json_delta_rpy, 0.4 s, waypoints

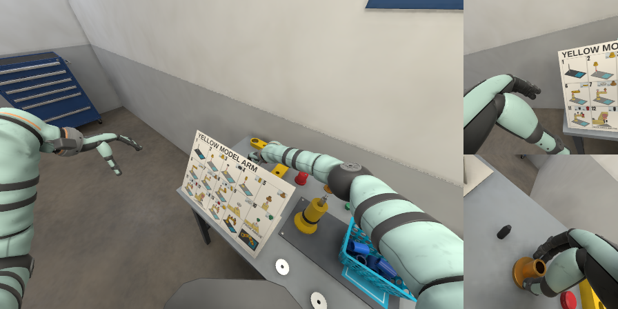R 647 -89 30, 0 0 -100, 86 50 0, 30, tips 12 18 104, 20 61 105, 5 61 105. L 419 309 309, -3 -42 -91, -100 9 0, 81, tips 13 10 103, 18 -89 104, 3 -90 105. Base. Head 2 40. Camera 116 4 630, 72 2 -70, 3 -100 0

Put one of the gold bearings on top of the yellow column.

{"right": {"position": {"x": 0.1, "y": 0.0, "z": 0.1}, "grip": 0.22, "thumb": {"thumb_x": 0.1, "thumb_y": 6.4, "thumb_z": 0.0}, "index": {"index_x": 0.0, "index_y": -6.8, "index_z": 0.0}, "middle": {"middle_x": 0.0, "middle_y": -7.9, "middle_z": 0.0}}, "left": {"position": {"x": 0.0, "y": -0.1, "z": 0.0}, "index": {"index_x": 0.1, "index_y": 0.0, "index_z": 0.0}}, "base": {"forward": 0.1, "left": 0.1, "turn_left": 0.0}}
